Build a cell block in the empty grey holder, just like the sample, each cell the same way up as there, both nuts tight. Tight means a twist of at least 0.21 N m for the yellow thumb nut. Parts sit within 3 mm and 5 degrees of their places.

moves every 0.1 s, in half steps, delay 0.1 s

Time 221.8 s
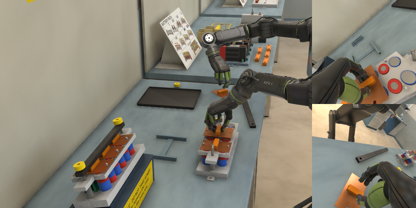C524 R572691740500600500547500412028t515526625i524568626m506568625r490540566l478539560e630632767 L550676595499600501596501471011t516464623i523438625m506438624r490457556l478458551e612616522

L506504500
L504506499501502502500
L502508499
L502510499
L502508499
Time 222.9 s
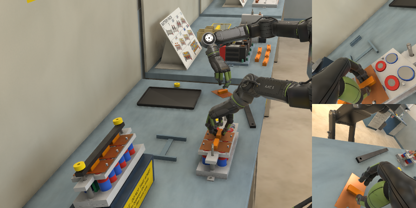C524 R572691740500600500547500412028t515526625i524568626m506568625r490540566l478539560e630632767 L550680595497600501595503468011t516464623i523438625m506438624r490457556l478458551e612617522

R502530499 Lt500502500i500498500m500498500
R500534500 Lt500502500i500498500m500498500
R500526500 Li500498499
R502516499t500507500i500494500m500495500 L502496499m500499500
L502492499m501500500
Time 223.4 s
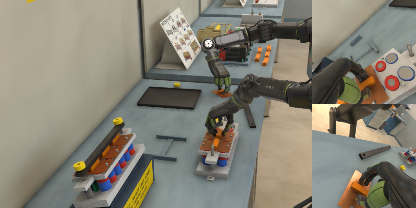C524 R572698740500600500547500412028t515526625i524568626m506568625r490540566l478539560e629635766 L550680595497600501595503468015t516466623i523436625m506436625r490457556l478458551e612617522

Ri500494500m500495500 L502482499i500501500
Rt500506500i500494500m500495500 L502466499m500501500
Rt500506500i500494500m500495500 L502452499t500501500
Rt500507500i500493500m500495500 L502442499t500503500i500499500m499500500r500501502l500501501
Rt500504499i499497499m500499499 L502440499t499504501m500499500r500502506l501502505
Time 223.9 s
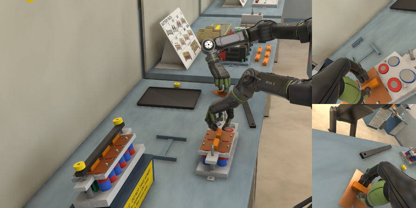C524 R572699740500600500547500412014t515532625i524561626m506561626r490540566l478539560e629635765 L550674595497600501595503469015t516467623i523436625m507436625r490457556l478458551e613616521

Rt502516494i498492497m500494497r500500498l500501498 L503454501t499504501r500502504l500502504
Rt503528488i497487494m499489494r500500497l501500497 L501470502r500501507l501502506
Rt504535483i497482492m499485492l501501497 L500484500m500499501r500501505
Rr500500497l501501497 L502492499r500501505l501501504
Rt504533485m499485493r500500497 Lr500500502
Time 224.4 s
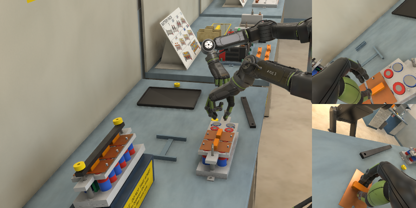C524 R572700740500600500547500412010t515535625i524560626m506560625r490540564l479539557e629635765 L550664595497600501595503468021t515471624i523435625m506435625r490459564l478461557e614613521

Rl500500498 Lr500500501
Rr500500497l500500498
hold
Rr500501497l500501498
hold
R502500499r500501498l500501498
R503500501
